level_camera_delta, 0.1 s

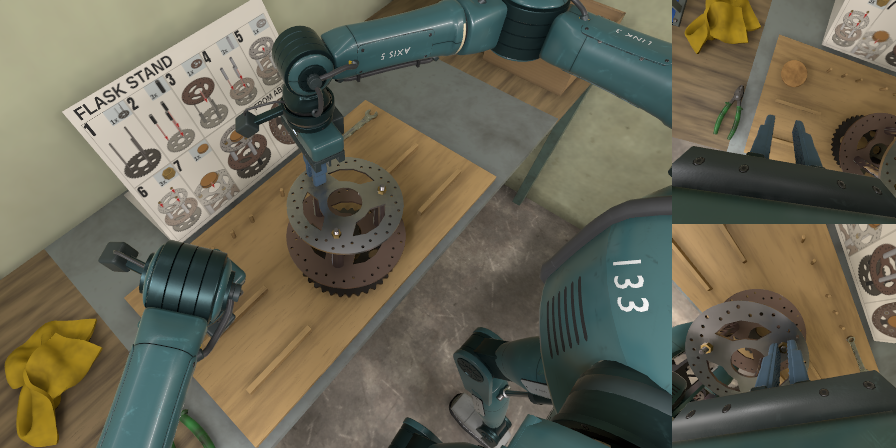R -49 528 425, 0 100 0, -48 0 87, 12. L -195 519 191, -29 93 21, 61 1 79, 26. Base. Camera 724, -3 85 53, 100 3 0

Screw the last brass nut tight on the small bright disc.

R499500500500558501488 L500500500 B500500500
